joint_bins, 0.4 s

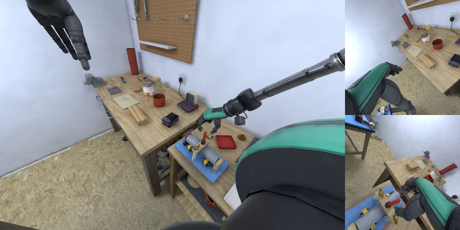R joints 2 132 -42 125 14 17 78, 333 -384 222, 4 0 -100, 82 57 3, 39, tips 15 20 125, 24 74 126, 7 74 126, -10 40 66, -22 39 59. L joints 101 12 -57 82 58 -110 57, 498 -7 544, 0 0 -100, -100 0 0, 96, tips 15 12 123, 21 -106 124, 4 -106 125, -13 -107 122, -28 -104 102. Torso joints 403. Base. Head -30 38. Camera 80 -44 624, 67 -39 -62, -50 -87 0

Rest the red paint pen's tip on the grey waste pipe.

146 141 109 114 120 161 133 132 128 127 128 128 129 128 128 128 128 128 128 128 128 128 128 128 127 128 127 128 128 128 255 128 128 128 128 128 128 128 128 128 128 128 128 128 128 128 128 128 128 128 128 128
